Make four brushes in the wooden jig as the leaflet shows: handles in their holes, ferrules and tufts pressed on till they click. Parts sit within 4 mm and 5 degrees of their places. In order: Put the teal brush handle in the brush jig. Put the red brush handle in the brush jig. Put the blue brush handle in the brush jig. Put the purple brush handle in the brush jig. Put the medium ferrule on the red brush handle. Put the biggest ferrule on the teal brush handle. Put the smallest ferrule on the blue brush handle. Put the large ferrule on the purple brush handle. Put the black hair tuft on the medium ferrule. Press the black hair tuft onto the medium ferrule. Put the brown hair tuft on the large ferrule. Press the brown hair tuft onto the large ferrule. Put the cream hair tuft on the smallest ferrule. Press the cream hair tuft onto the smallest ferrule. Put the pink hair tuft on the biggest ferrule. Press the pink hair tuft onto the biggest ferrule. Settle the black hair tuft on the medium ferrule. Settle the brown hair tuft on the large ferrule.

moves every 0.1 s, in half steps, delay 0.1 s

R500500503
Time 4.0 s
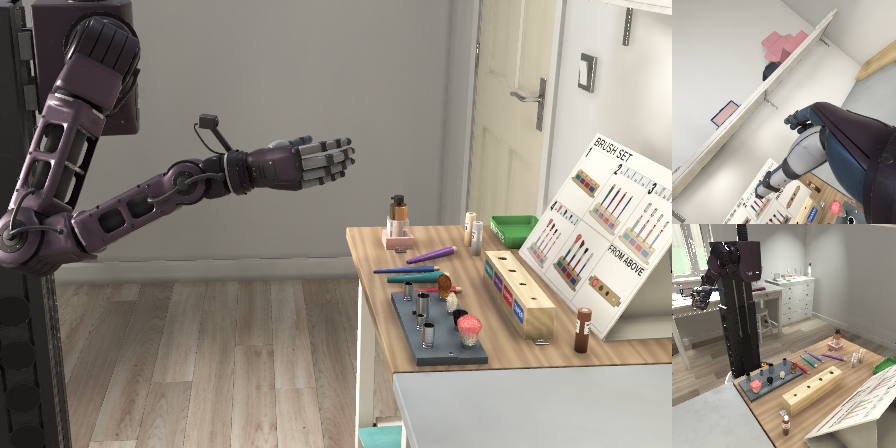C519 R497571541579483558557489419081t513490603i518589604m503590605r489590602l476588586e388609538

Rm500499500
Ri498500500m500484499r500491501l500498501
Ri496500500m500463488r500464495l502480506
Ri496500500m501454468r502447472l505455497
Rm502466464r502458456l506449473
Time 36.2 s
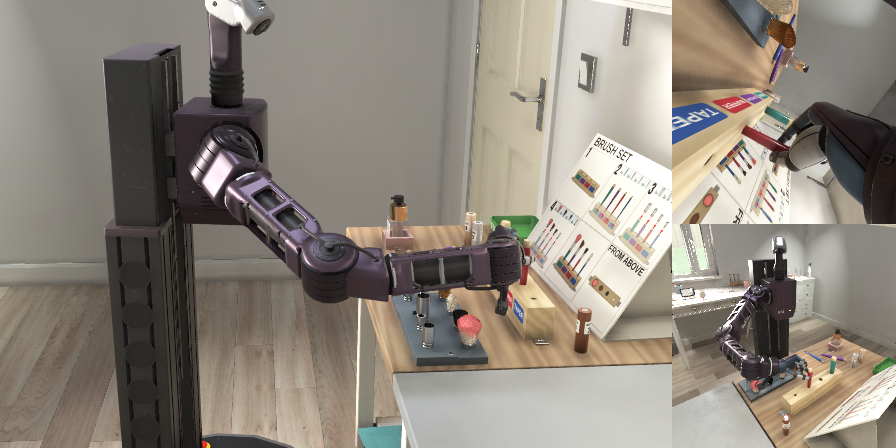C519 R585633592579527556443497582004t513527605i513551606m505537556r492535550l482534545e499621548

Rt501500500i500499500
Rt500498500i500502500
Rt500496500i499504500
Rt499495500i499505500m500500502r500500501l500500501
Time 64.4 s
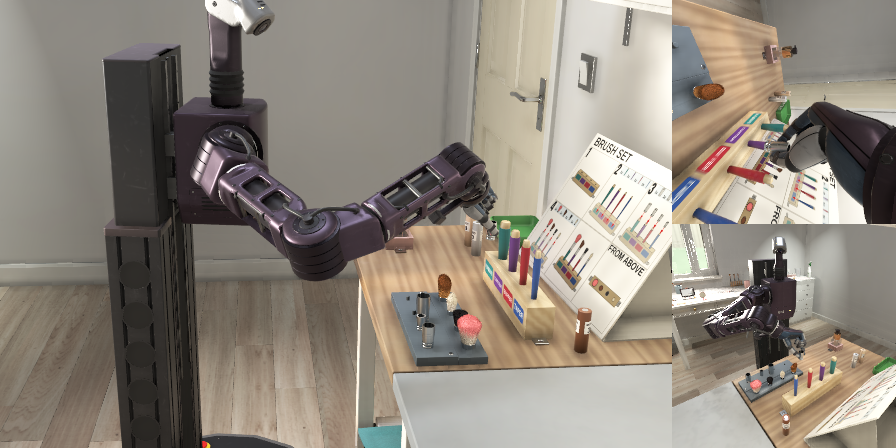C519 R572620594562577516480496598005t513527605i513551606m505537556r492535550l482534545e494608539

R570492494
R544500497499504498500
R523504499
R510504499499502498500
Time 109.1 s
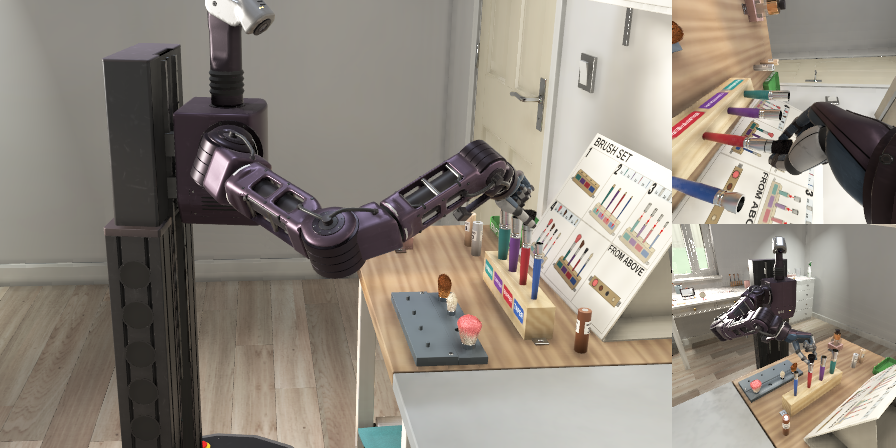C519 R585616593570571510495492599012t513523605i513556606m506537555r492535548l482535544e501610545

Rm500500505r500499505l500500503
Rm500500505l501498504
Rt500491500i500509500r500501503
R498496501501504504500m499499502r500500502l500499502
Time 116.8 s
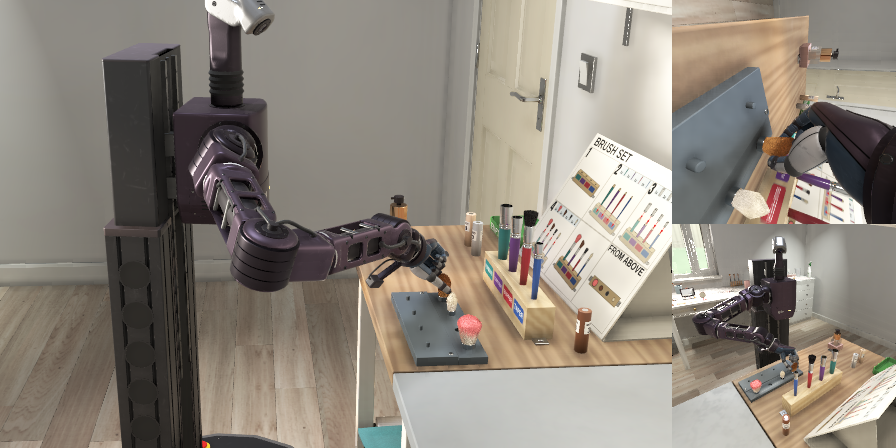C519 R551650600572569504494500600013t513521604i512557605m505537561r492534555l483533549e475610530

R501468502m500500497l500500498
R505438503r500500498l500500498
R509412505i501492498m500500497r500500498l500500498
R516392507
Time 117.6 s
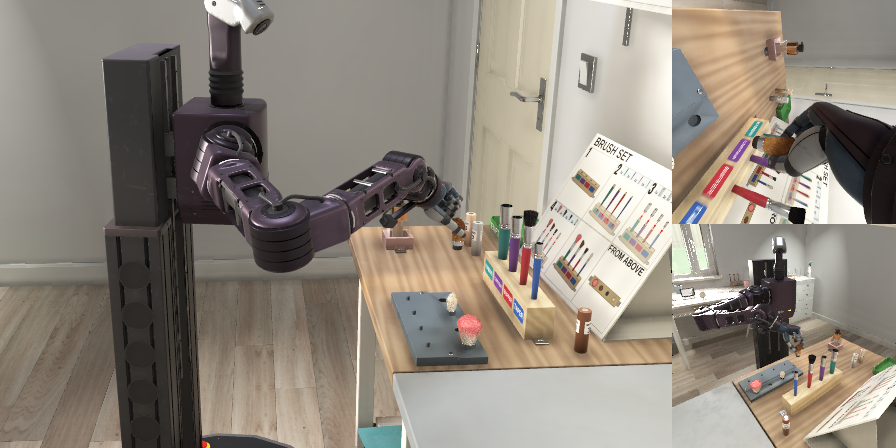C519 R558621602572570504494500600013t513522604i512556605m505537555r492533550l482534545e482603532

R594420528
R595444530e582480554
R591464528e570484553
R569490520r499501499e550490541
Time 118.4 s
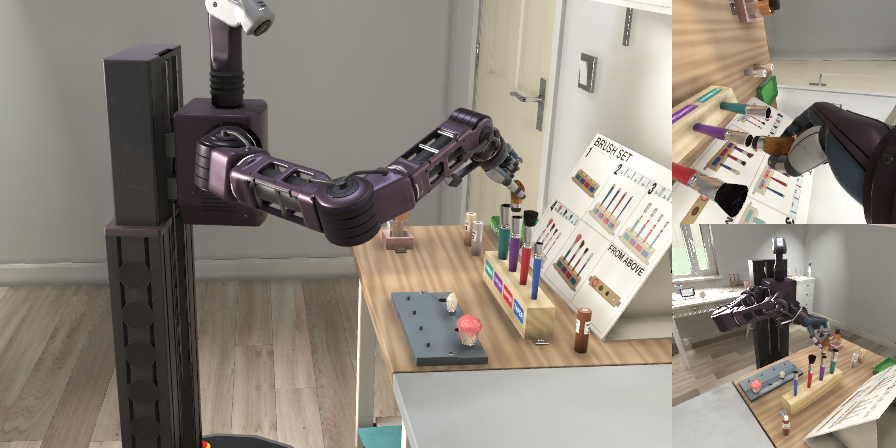C519 R583607609572570504494500600013t513521604i512556605m505537555r491535548l482535544e506598547

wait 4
R497498503
hold
hold
R497498503
hold
hold
R498504501
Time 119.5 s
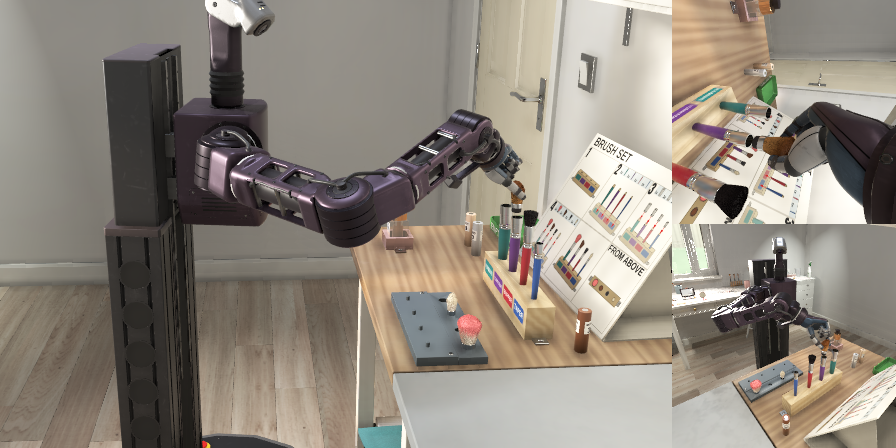C519 R583608609572569504494500600013t513521604i512556605m505537555r491535548l482535544e506598547

R500510500503500500500
R500514500
R498516501
R498514501
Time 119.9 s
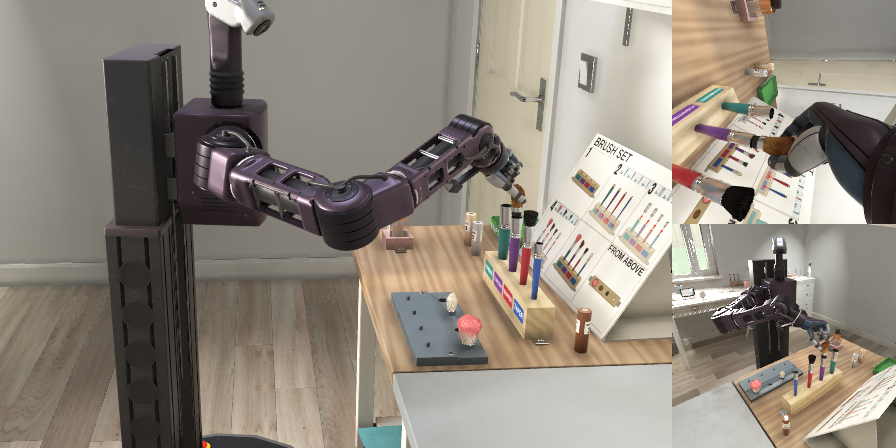C519 R584610609572569505494498600013t513521604i512556605m505537555r491535548l482535544e505599547

R497512503
R498510501
hold
Rt501505499i501495499
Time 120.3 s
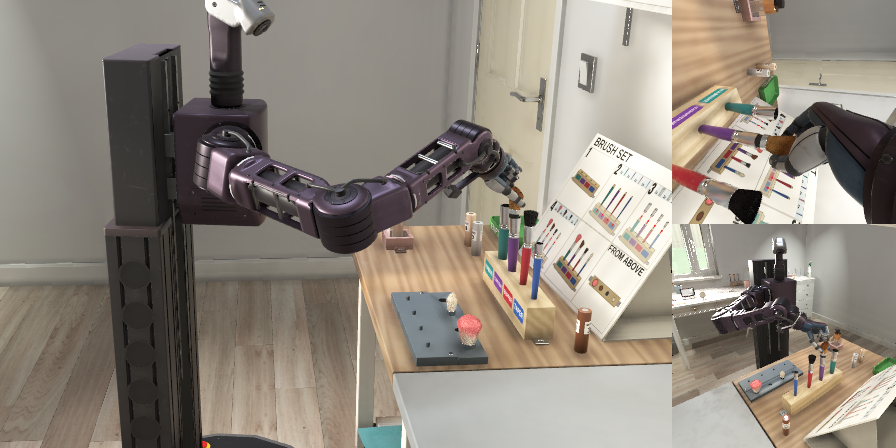C519 R583612609572569505494498600010t512523604i513555605m505537555r491535548l482535544e505601547

Rt501505499i501494499
Rt502506499i501493499
hold
Rt502507499i501493498
hold
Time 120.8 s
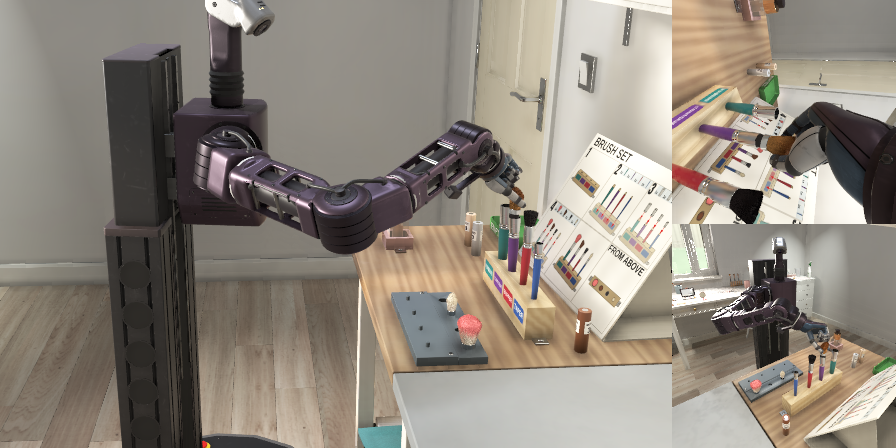C519 R584612609572569505494498600010t511524604i513555605m505537555r491535548l482535544e505601547

hold
hold
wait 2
R498492504
R497482503
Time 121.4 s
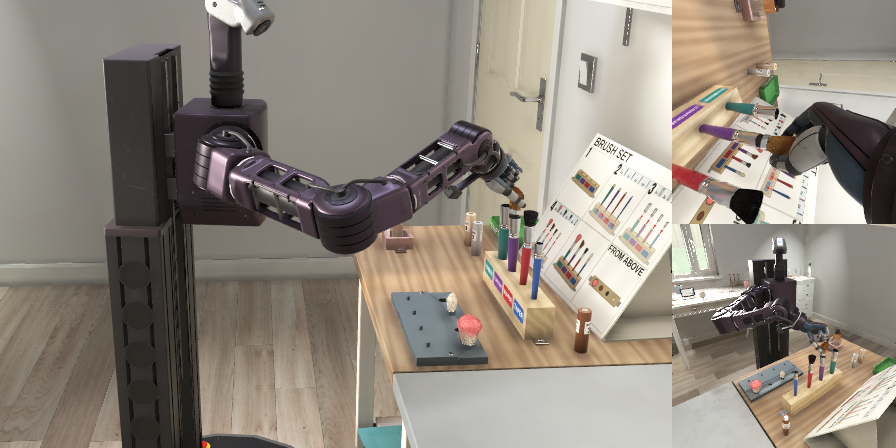C519 R584612609572569505494499600009t512524604i513555605m505537555r491535548l482535544e505601547

R497476503t503506499i501494499
R497476503t502504499i501496499r500500501l500500501
R500482503t501504499m500500501l500499501
R500490503m500500502r500500502l500499502
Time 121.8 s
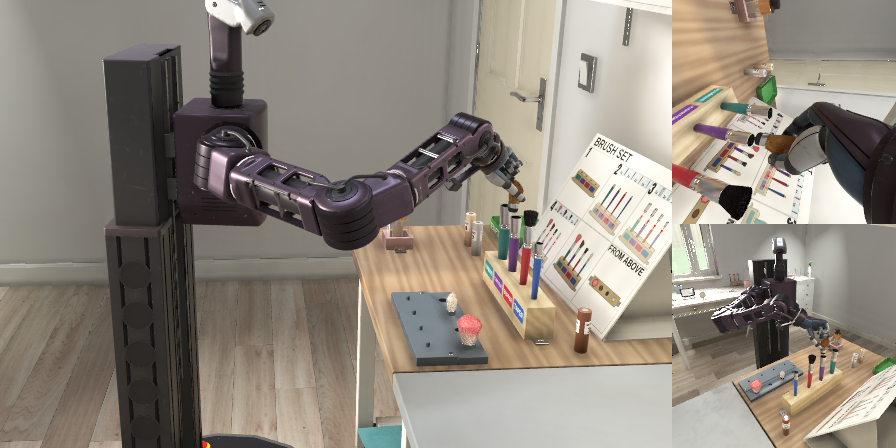C519 R583608609572569505494498600010t514523604i513555605m505537555r491535549l482535544e505599547

hold
hold
R498500501499500496500
R498502501498500494500
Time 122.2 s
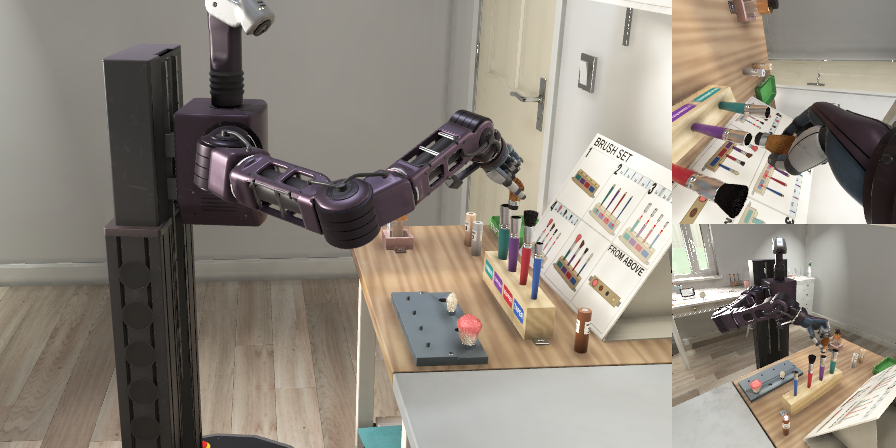C519 R584608609572569505494498600010t514523604i513555605m505537556r491535550l482534546e506599547

R498504501498500494500
R498504501498500494500
R500504503496500493500
R498506501496500493500
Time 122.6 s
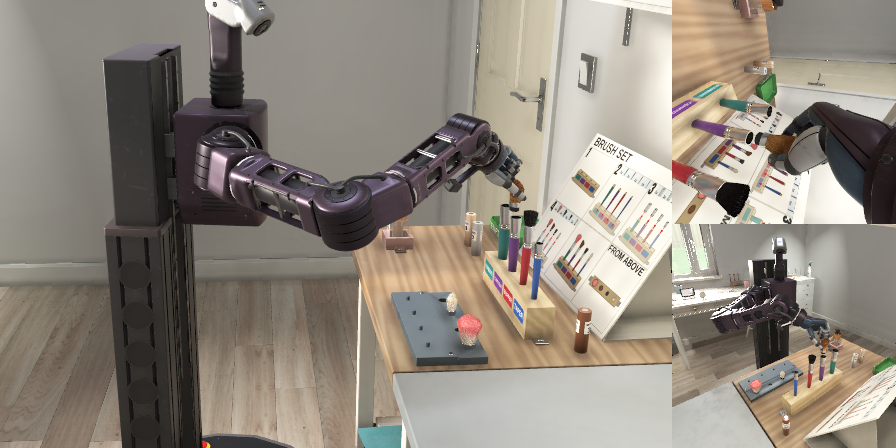C519 R584608609575566504494500600010t514523604i513555605m505537556r491535550l482534546e505599547

R498506501496500493500
R498506501498500494500
R500510503496500495500
R500514503
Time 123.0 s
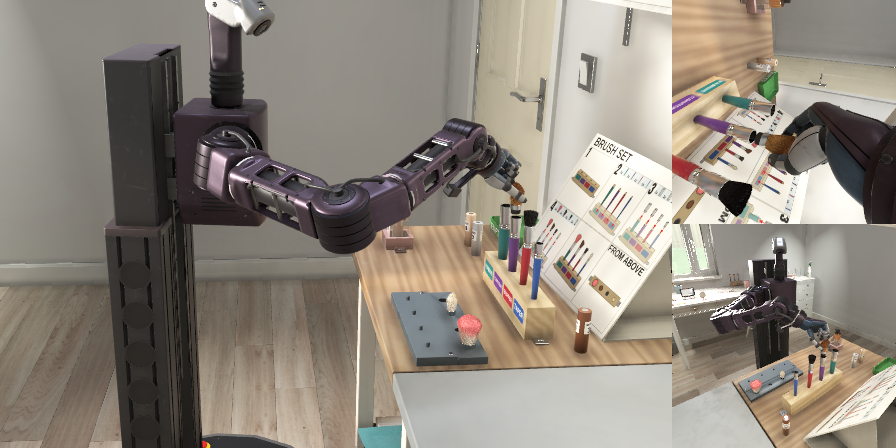C519 R584610609578563503494502600010t514523604i513555605m505537556r491535550l482534546e504600546

R498516501499500498500
R498514501
R498510501
hold
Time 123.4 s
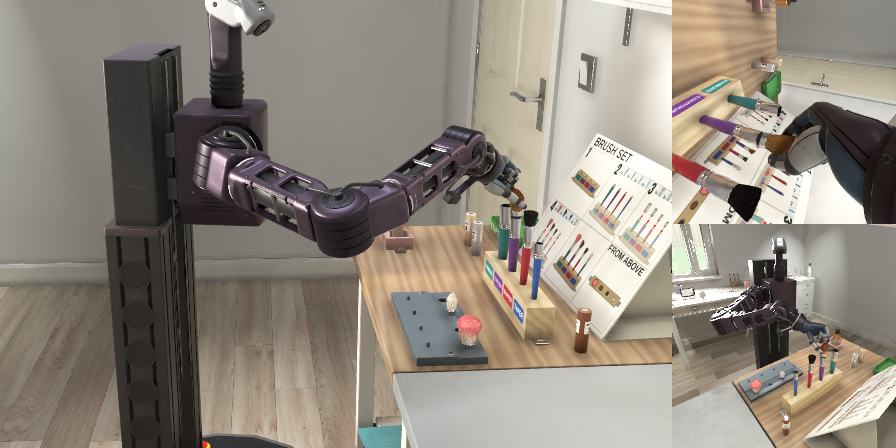C519 R584613609578562503494503600010t514523604i513555605m505537556r491535550l482534546e504602546

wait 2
Rt500503499i500497499
Rt500501500i500499500
Rt500499500i500501500
Rt500497500i500503500
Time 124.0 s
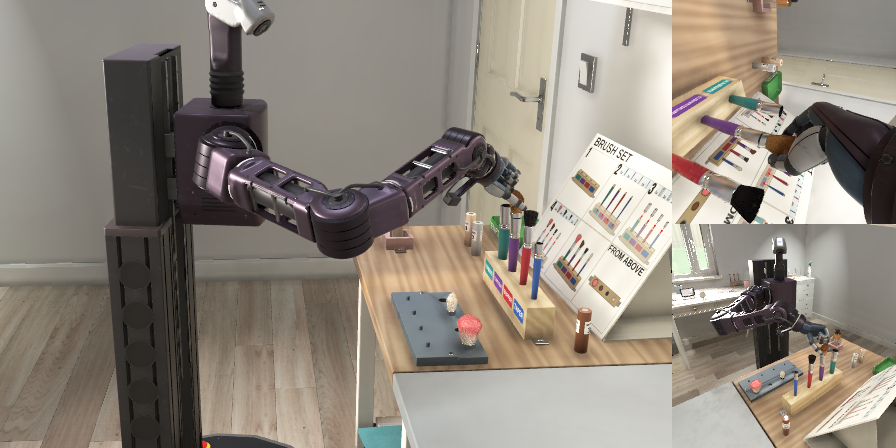C519 R584613609578562503494503600011t514523604i513556605m505537556r491535550l482534546e504602546

Rt500495500i500505500
Rt500494500i500506500m500500502r500500502l500500501
Rm500500504r500498503l501499502
Rt499497500m500500504l501499503
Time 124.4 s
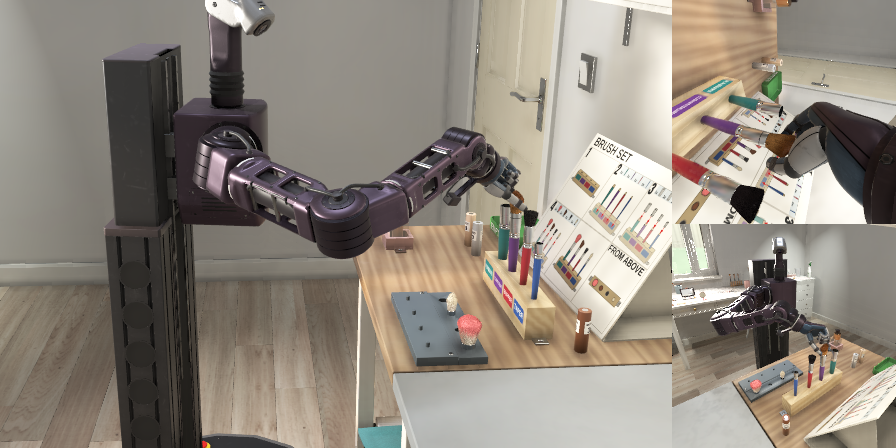C519 R584613609578562503494503600019t514517604i513561605m505537558r491535552l481534546e504602546

Rt499495500i499505500m500500503r500499502
R497496503501502504500t499492500i499508500m500500502r500500502
R500492503502504512500i500507500l500500501
R500486503502508522500m500500501l500500501
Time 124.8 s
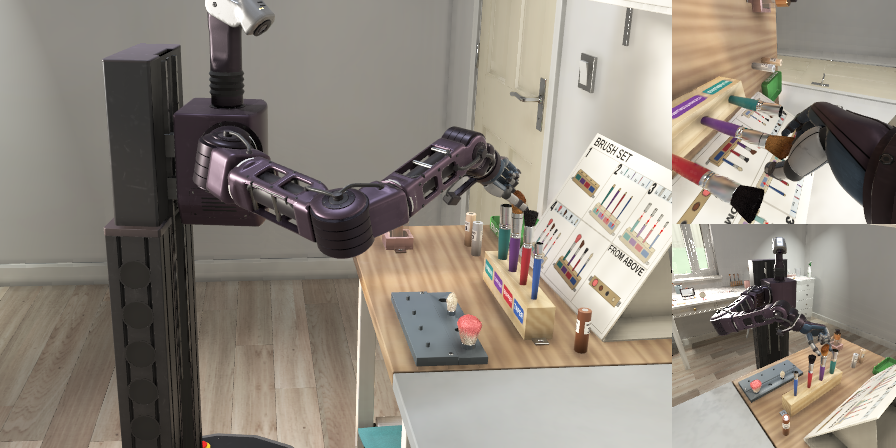C519 R584613609576565502495502600031t512510604i512569605m505537562r491533555l482533549e504602546

R501480502502512530500
R500480500504516536500
R500484500505516540500
R499494498503516541500
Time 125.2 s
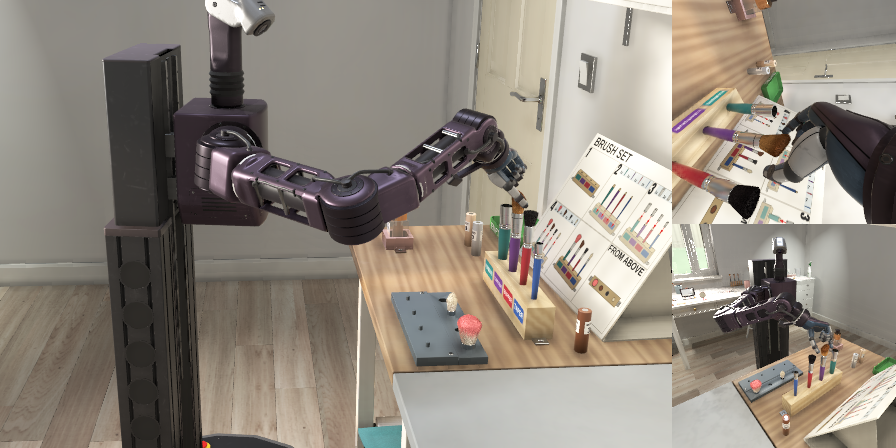C519 R584610608563578498503500600033t512508604i513570605m505537562r491533555l482533550e507598549

R497500497503516541500
R497504497504516539500e518474524
R497504497504514536500
R497506497502510527500e509476514
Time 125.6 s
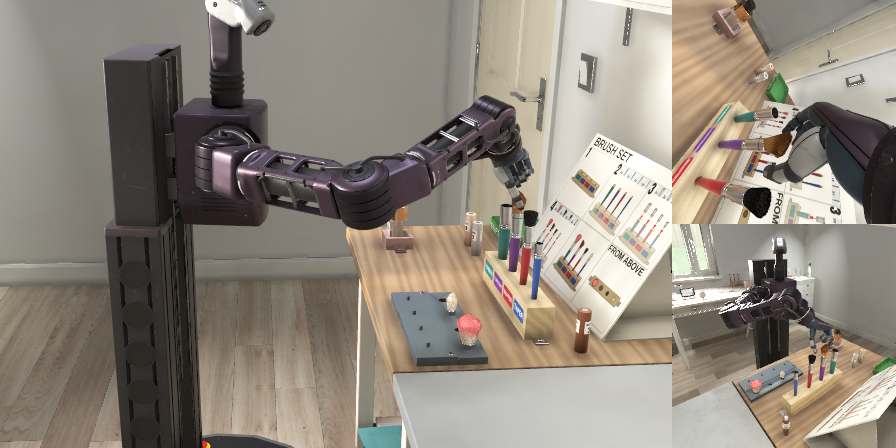C519 R583611607537593495514500599033t512508604i513570605m505537562r491533555l482533550e513592555

R497510500501506517500
R498516501502504509500
R501520502
R503522503
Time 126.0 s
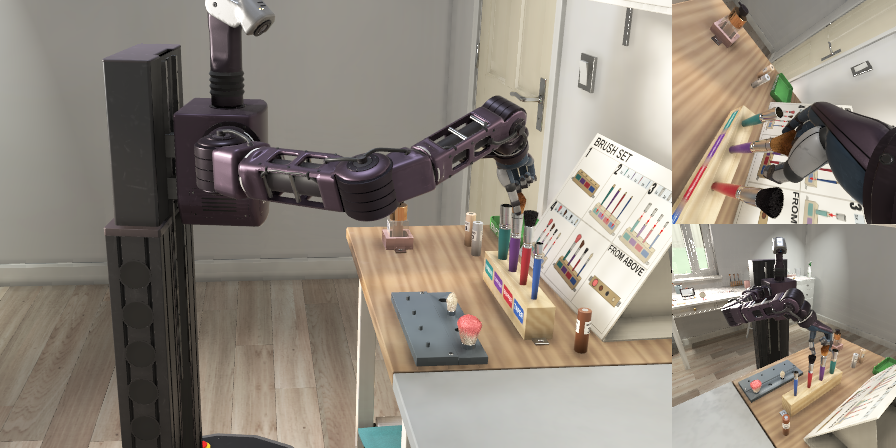C519 R583613607529596496517499599033t512508604i513570605m505537562r491533555l482533550e513591556

R504526502497500500500
R504526499
Rm500500502
hold
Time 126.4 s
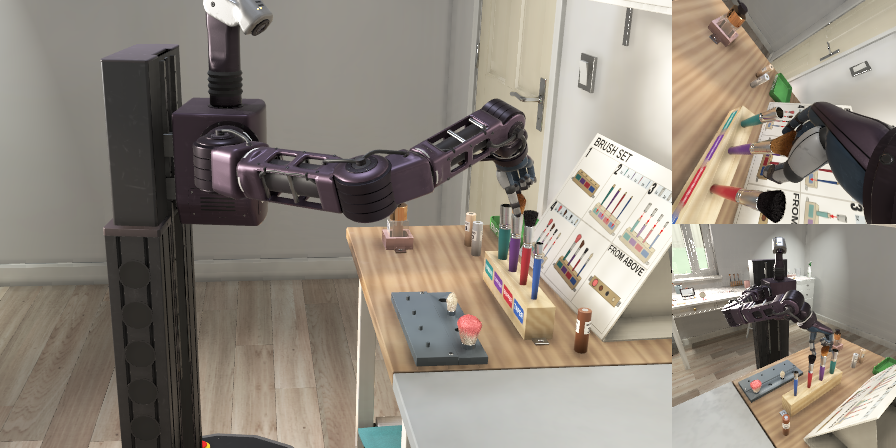C519 R583614607530595496517499599033t512508604i513570605m505537560r491533555l482533550e513592556

R504526499m500500503
hold
hold
R503514497m499500504
R500504497e499488498
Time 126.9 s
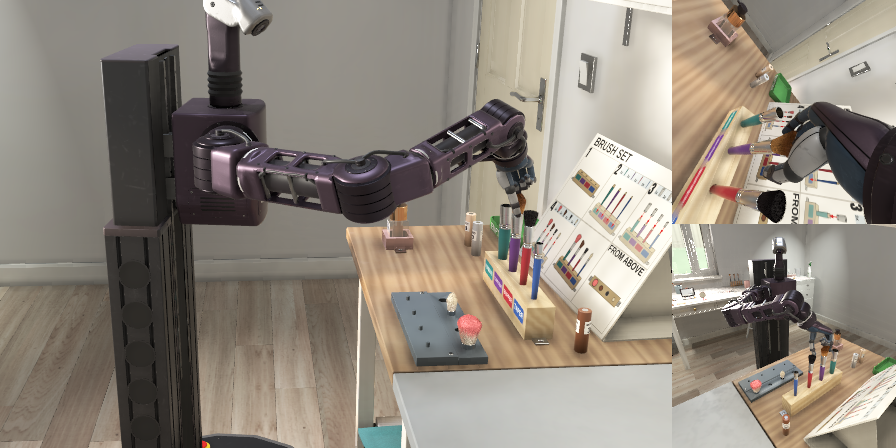C519 R583614607531595496517498599033t512508604i513570605m506537560r491533555l482533550e513592556

R499492498m499500504e500478500
R493478501m500500503e493468495
R470468507e483472483
R444464510t501505500i500495500m500500499e470480467
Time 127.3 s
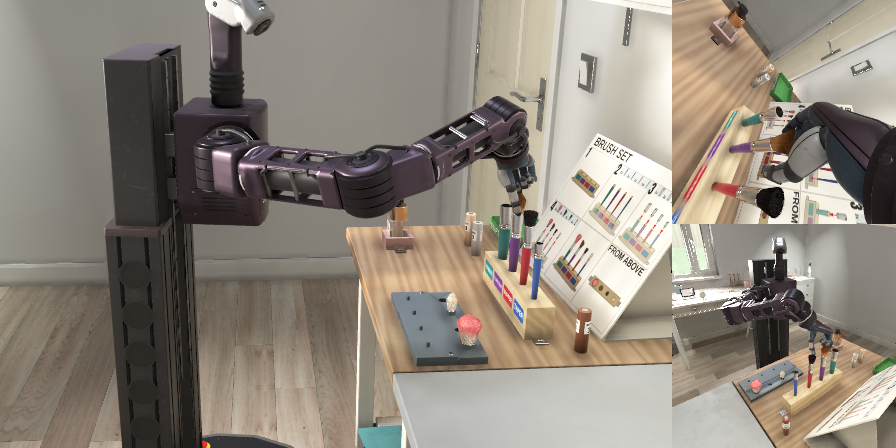C519 R583613607529596495517500599033t512508604i513570605m505537565r491533555l482533550e513589556

R423492499499496493500m500500498e452502446
R419524481500492484500t500505500i500495500m500500498e434522430
R422560463499488477500t500504500i500495500
R426578455498486473500t500504500i500495500m500500499
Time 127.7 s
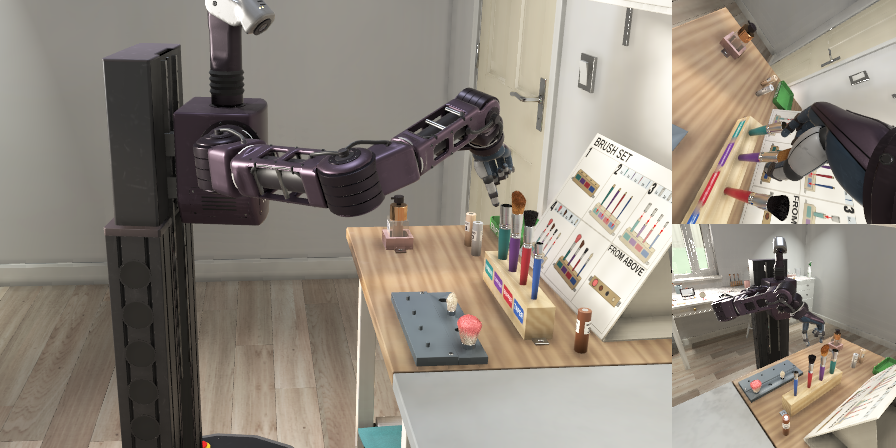C519 R571610606534594495515500599026t513513604i513566605m505537563r491533555l482533550e505588547

R429588450498486470500t500504500
R432588450498486470500t500504500i500496500m500500499
R432588450498486470500t500501500i500499500
R435586450497486471500t500504499i500496499
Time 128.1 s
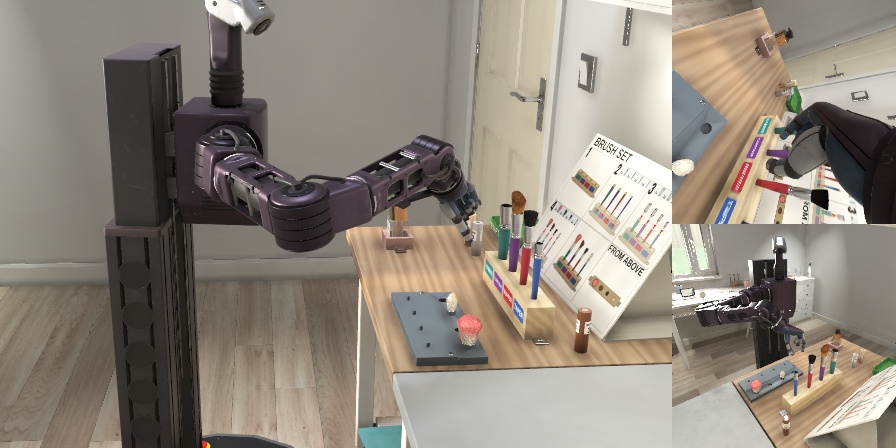C519 R557628596554584499505498600018t513518604i513560605m505536562r491533555l482533550e481599531

R436582452497486471500t499500500i500501500m500500501
R443574456497488474500
R457558468499490480500
R472538479500494487500t500499500
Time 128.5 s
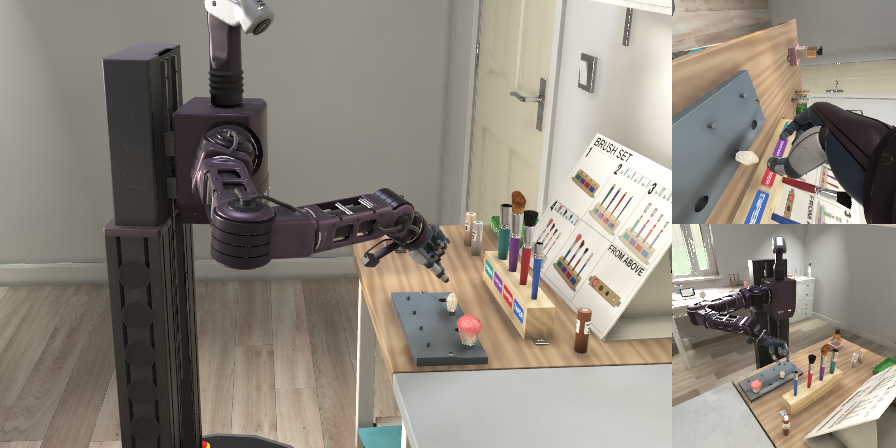C519 R547641587567574502497500600017t512518604i513560605m505536562r491533555l482533550e466600527

R487520490
hold
hold
hold
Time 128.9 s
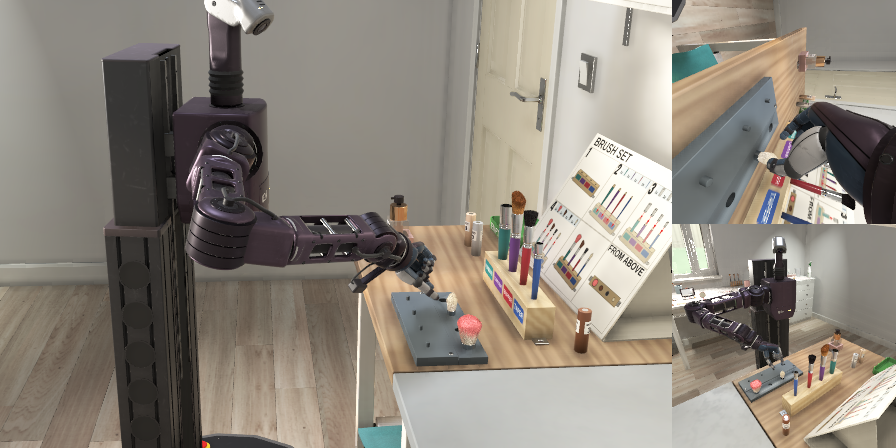C519 R543646584571570504495500600019t512518604i513561605m505536563r491533555l482533550e461600526

hold
hold
R503500503
hold
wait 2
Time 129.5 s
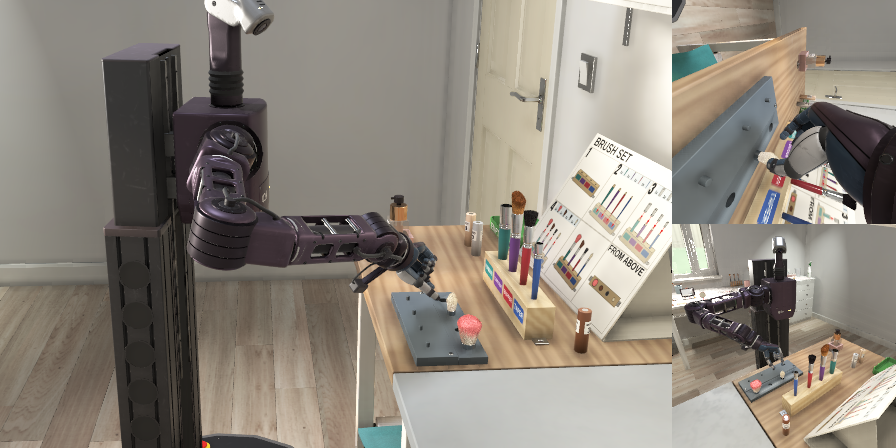C519 R544646584571571504495500600019t512518604i513561605m505536563r491533555l482533550e461600526

R508506504
R519514505
R532524504
R538528505
R534526503
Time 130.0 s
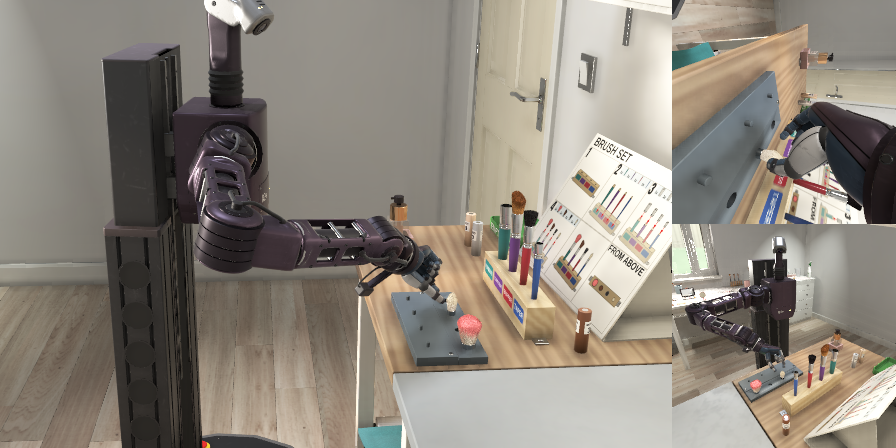C519 R547648585571571504495500600019t512518604i513561605m505536563r491533555l482533550e464602527

R525520502
R514512501
hold
hold
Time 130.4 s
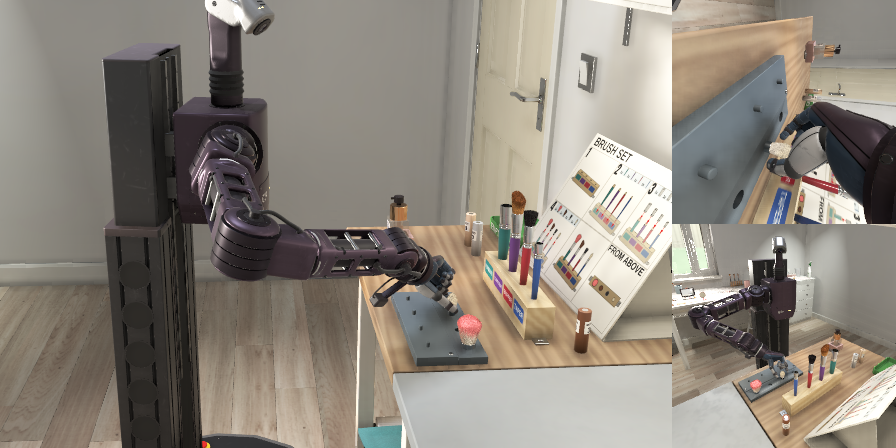C519 R552653585571571504495500600019t512518604i513561605m505536563r491533555l482533550e469605528

R500498503t500505500i499496500
hold
Rt500505500i500495500
Rt500504500i500495500
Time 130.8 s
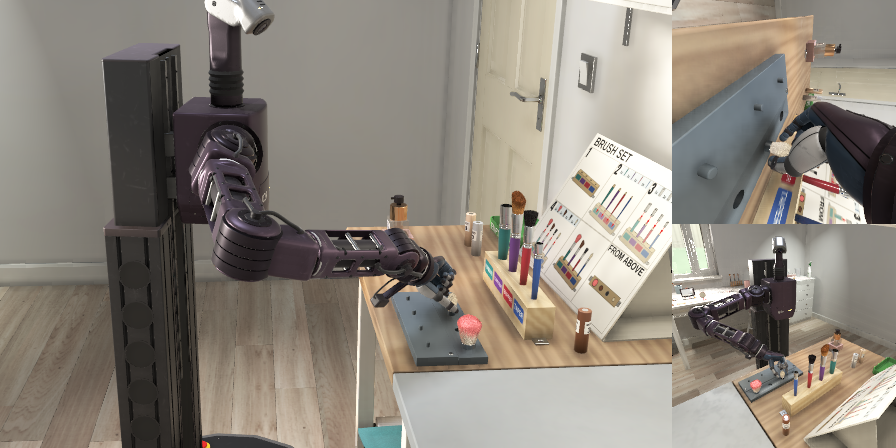C519 R553653585571571504495500600013t512522604i512558605m505536563r491533555l482533550e469605528

Rt500504500i500495500
Ri500495500
Rt500504500i500495500
Rt500504500i501494500
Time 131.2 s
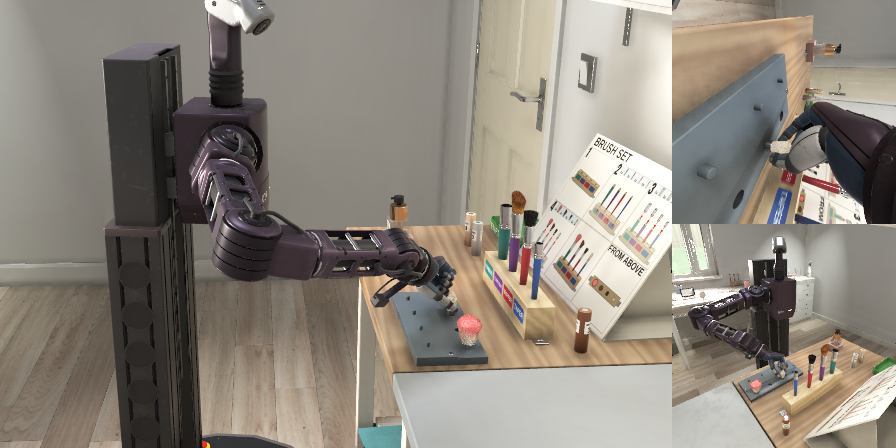C519 R553653585571571504495500600006t512526604i513552606m505536563r491533555l482533550e469605528

Rt500501499i500497499
Rt501505498i501493497m500500498r500500499l500500499
R498498501t501508498i501493497m500500497r500500497l501500498
R498486501
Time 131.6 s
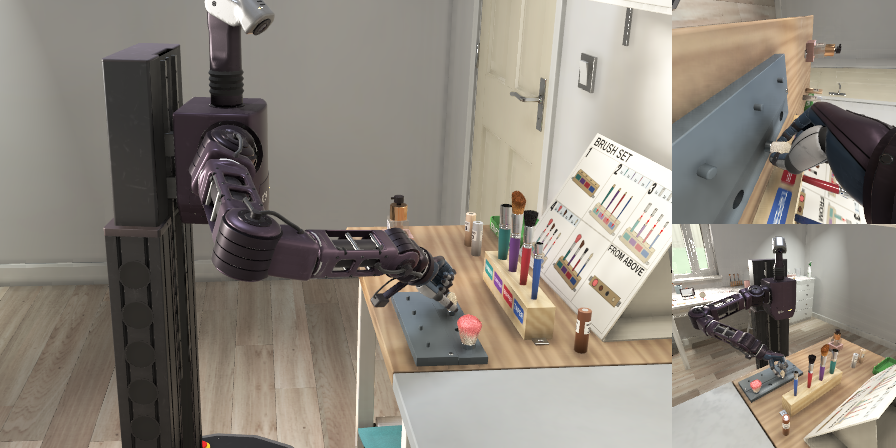C519 R553653585571571504495500600005t513526604i513550605m505537561r491533554l482533549e469605528

R500470503m500500497l501500498
R504442502r500500498l501500498
R510420499m500500497r500500498e500476497
R519398497r500500498l500500498e506470498
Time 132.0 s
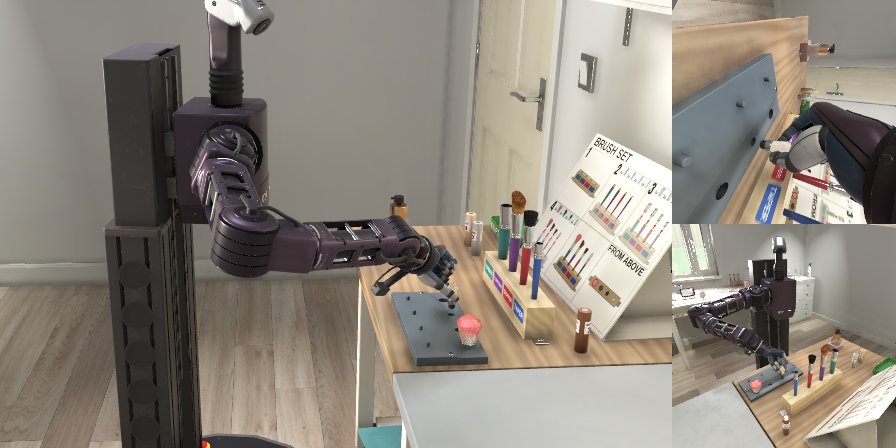C519 R553645585571571504495500600004t513527604i513550605m505537558r492533552l483533547e469603528

R529388497503500500500
R546390493m500500497r500501498l500501499
R565400487503498500500
R586418481503500500500
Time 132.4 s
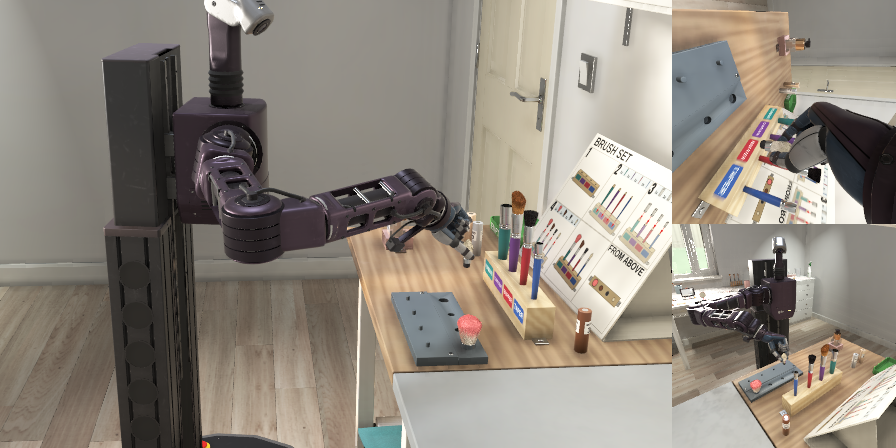C519 R559625583571571505495499600004t513527604i513550605m505537555r492534549l482533545e472598528

R600432479503500500500m500501499r500501499l500501499
R600450479503500500500
R594464482502500499500e575488539
R571482485
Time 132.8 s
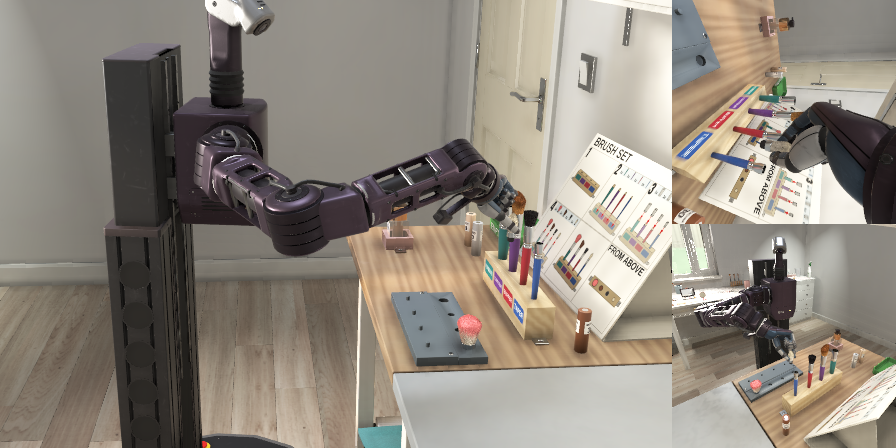C519 R577613579570571507493496600005t513527604i513550605m505538554r492535548l482535544e488597534

R546496490500502497500
R525504495
hold
R503500500
